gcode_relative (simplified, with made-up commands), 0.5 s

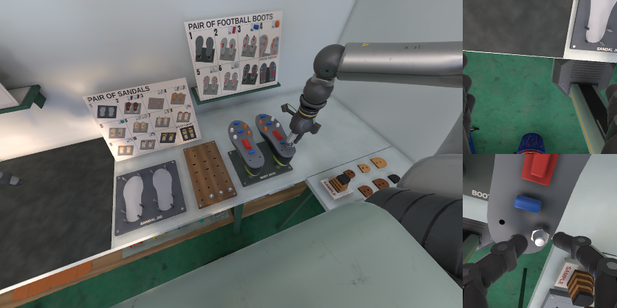R 441 -408 154, 0 1 -100, 35 -94 0, 24, tips 0 -21 145, 23 103 129, 0 20 147, -23 101 130. L 453 423 333, 0 0 -100, 0 -100 0, 126, tips 0 76 145, 23 -74 147, 0 -74 147, -23 -74 147. Base. Head -21 53. Camera 123 -27 661, 56 -22 -80, -36 -93 0

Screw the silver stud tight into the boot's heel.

T1 G91 G1 X0.0 Y0.4 Z-3.0 A-0.2 B-0.3 C7.6 S21.0
T1 M100 (thumb) 0.0 2.9 0.0
T1 M100 (middle) 0.0 -4.4 0.7
T1 M100 (ring) 0.0 0.7 -1.1
